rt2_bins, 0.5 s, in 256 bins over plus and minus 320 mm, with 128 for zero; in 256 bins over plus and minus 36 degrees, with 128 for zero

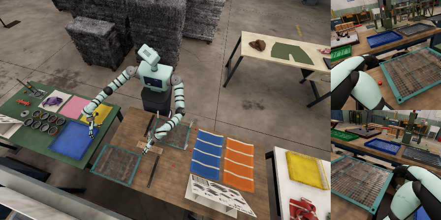R 681 -317 1003, 2 57 -82, 100 -3 0, 81, tips 13 -31 89, 18 110 90, 3 110 91. L 691 120 1022, -2 -57 -82, -100 3 0, 81, tips 13 31 89, 18 -110 89, 3 -110 91. Base. Camera 983 350 2125, -52 -12 -85, -27 96 2

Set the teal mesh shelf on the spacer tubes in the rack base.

0 128 128 128 128 128 128 0 128 128 128 128 128 128 128 128 128 128 128 128 128 128 128 0 128 128 128 128 128 128 128 128 128 128 128 128
